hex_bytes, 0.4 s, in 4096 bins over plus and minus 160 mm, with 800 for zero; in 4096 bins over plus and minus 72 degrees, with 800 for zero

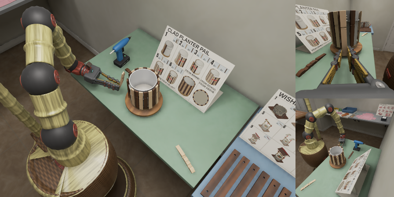R -169 930 708, 92 20 -35, -35 1 -94, 18. Base. Camera 1001, 0 83 55, 100 0 0

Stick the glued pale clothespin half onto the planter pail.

8588AD9B98838E57F2E13800800800
